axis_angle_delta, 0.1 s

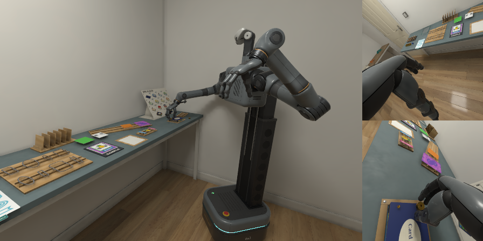R 444 -492 837, 0 2 -100, 97 25 1, 25, tips 17 26 123, 25 68 124, 6 68 125, -13 40 67. L 386 468 1175, 0 0 -100, -100 0 0, 96, tips 17 13 122, 29 -106 123, 6 -107 125, -18 -107 121. Base. Camera 764 1084 1257, -25 -93 -27, -97 25 3

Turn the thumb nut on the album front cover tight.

right position: 0.0 0.0 -0.1; rotation: 0.32 0.47 -0.83 0.1; gripper: 1.5; thumb: 0.0 0.7 0.0; index: -0.1 -0.7 0.0; middle: 0.0 -0.5 0.0; ring: 0.0 0.0 0.0
left position: 0.0 0.0 0.0
